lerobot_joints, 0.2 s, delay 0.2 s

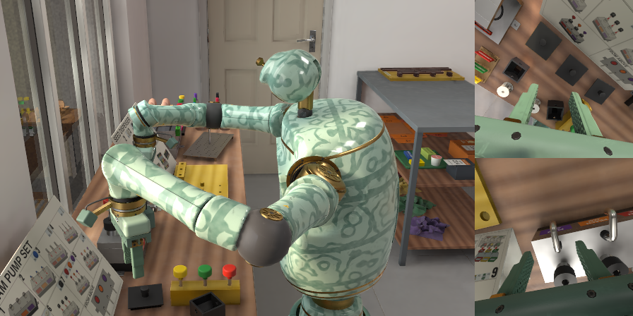R joints 95 32 -73 90 130 -129 -82, 554 -167 142, 1 0 -100, -7 100 0, 64. L joints 130 71 -102 103 -124 128 16, 459 403 226, 0 0 -100, 50 -87 0, 47. Torso joints 252. Base. Camera 213 1276 807, 4 -93 -37, -100 -5 0
{"right_j1.pos": 94.5, "right_j2.pos": 32.1, "right_j3.pos": -72.8, "right_j4.pos": 89.6, "right_j5.pos": 130.1, "right_j6.pos": -129.4, "right_j7.pos": -81.8, "right_grip.pos": 58, "left_j1.pos": 129.6, "left_j2.pos": 71.3, "left_j3.pos": -101.8, "left_j4.pos": 103.1, "left_j5.pos": -123.6, "left_j6.pos": 128.2, "left_j7.pos": 16.4, "left_grip.pos": 43, "t1.pos": 251.7, "forward.pos": 0.0, "left.pos": 0.0, "turn_left.pos": 0.0}

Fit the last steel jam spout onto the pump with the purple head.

{"right_j1.pos": 100.3, "right_j2.pos": 44.4, "right_j3.pos": -75.3, "right_j4.pos": 108.1, "right_j5.pos": 140.0, "right_j6.pos": -129.7, "right_j7.pos": -73.4, "right_grip.pos": 73, "left_j1.pos": 129.6, "left_j2.pos": 71.3, "left_j3.pos": -101.8, "left_j4.pos": 103.1, "left_j5.pos": -123.6, "left_j6.pos": 128.2, "left_j7.pos": 16.4, "left_grip.pos": 43, "t1.pos": 251.7, "forward.pos": 0.1, "left.pos": 0.0, "turn_left.pos": 0.0}
